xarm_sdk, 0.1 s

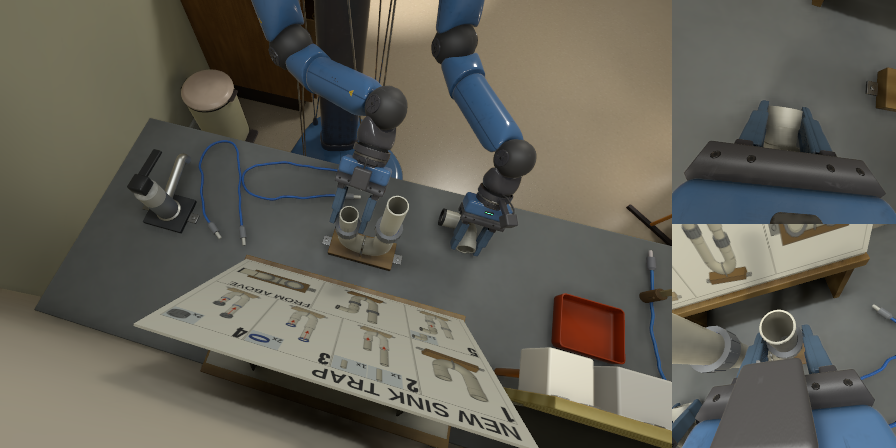R 597 -36 145, 70 -33 -64, -42 -91 0, 50. L 625 242 20, 52 -25 -82, -35 -94 6, 42. Base. Camera 850 -79 767, -37 3 -93, 6 100 0
right.set_servo_cartesian([597.5, -35.5, 144.7, 179.8, -50.2, -24.9])
right.set_gripper_position(449)
left.set_servo_cartesian([624.7, 241.6, 19.7, 175.8, -35.2, -17.9])
left.set_gripper_position(383)
base.move(0.0, 0.0, 0.0)

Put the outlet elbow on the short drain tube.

right.set_servo_cartesian([599.8, -38.2, 145.3, 179.9, -50.3, -26.4])
right.set_gripper_position(584)
left.set_servo_cartesian([625.2, 241.1, 19.3, 175.9, -35.2, -17.9])
left.set_gripper_position(297)
